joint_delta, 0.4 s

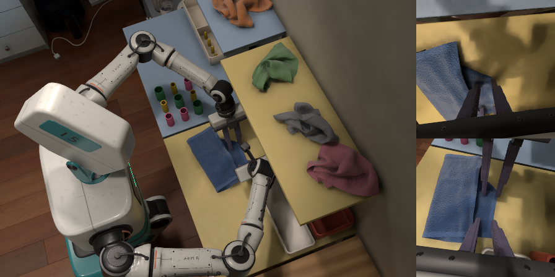R joints 77 21 -92 76 102 -57 -46, 510 31 19, -4 50 -86, 100 7 -1, 27. L joints 90 38 -108 89 -78 57 -40, 507 126 20, 2 -31 -95, 100 7 0, 27. Torso joints 302. Base. Camera 267 -600 1515, 9 46 -88, 93 -35 -9

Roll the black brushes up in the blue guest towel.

R501497497500496500504494 L499500500499500499500494 B500500500
